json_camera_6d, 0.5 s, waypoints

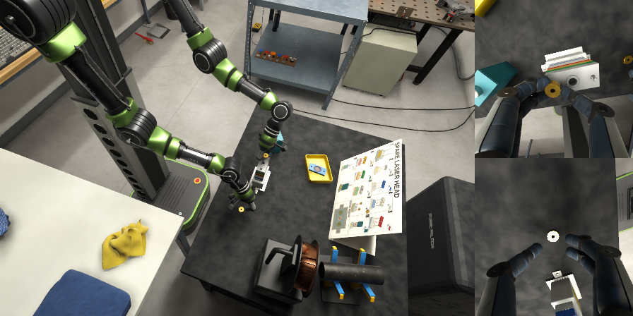R 20 201 1061, -6 54 84, -82 -51 27, 36, tips 0 -27 146, 12 26 146, -12 26 146. L 122 -11 1088, 0 53 85, -63 66 -41, 12, tips 0 16 144, 12 -14 146, -12 -12 145. Base. Camera 1054, 4 -56 -83
{"right": {"position": [0.020, 0.201, 1.061], "rotation": [-0.574, 0.666, -0.477, -0.816, -0.511, 0.269], "gripper": 0.036, "thumb": [0.000, -0.027, 0.146], "index": [0.012, 0.026, 0.146], "middle": [-0.012, 0.026, 0.146]}, "left": {"position": [0.122, -0.011, 1.088], "rotation": [0.776, 0.537, -0.332, -0.631, 0.657, -0.413], "gripper": 0.012, "thumb": [0.000, 0.016, 0.144], "index": [0.012, -0.014, 0.146], "middle": [-0.012, -0.012, 0.145]}, "base": [0.000, 0.000, 0.000]}

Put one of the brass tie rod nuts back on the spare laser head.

{"right": {"position": [0.020, 0.201, 1.061], "rotation": [-0.574, 0.666, -0.477, -0.816, -0.512, 0.268], "gripper": 0.036, "thumb": [0.000, -0.027, 0.146], "index": [0.012, 0.026, 0.146], "middle": [-0.012, 0.026, 0.147]}, "left": {"position": [0.123, -0.011, 1.089], "rotation": [-0.422, 0.732, -0.535, -0.905, -0.306, 0.295], "gripper": 0.000, "thumb": [0.000, -0.021, 0.119], "index": [0.012, 0.021, 0.126], "middle": [-0.012, 0.018, 0.129]}, "base": [0.000, 0.000, 0.000]}
